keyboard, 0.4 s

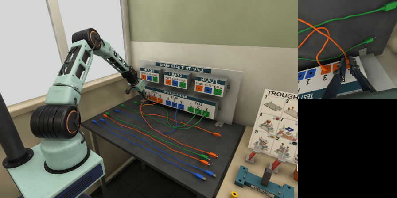R -39 492 1115, 35 82 45, -78 0 62, 13. Base. Camera 570, -1 41 91, 100 3 0

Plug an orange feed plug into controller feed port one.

> d5 w6 x13
